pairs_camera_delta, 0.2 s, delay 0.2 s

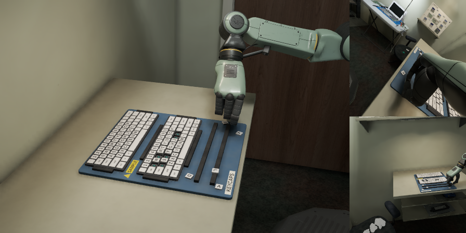R 160 13 1047, 0 88 48, -17 47 -87, 2, tips 22 40 129, 25 69 131, 8 53 79, -13 49 71. Base. Camera 537, 0 -88 -47

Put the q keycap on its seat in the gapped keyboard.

position x=-85 y=+34 z=-67 rotation rx=+0.0 ry=+1.7 rz=+0.6 grip=-2 thumb thumb_x=+1 thumb_y=+7 thumb_z=-3 index index_x=+1 index_y=-6 index_z=-3 middle middle_x=+0 middle_y=+1 middle_z=-3 ring ring_x=+0 ring_y=+1 ring_z=-3 | base forward=+0 left=+0 turn_left=+0.0
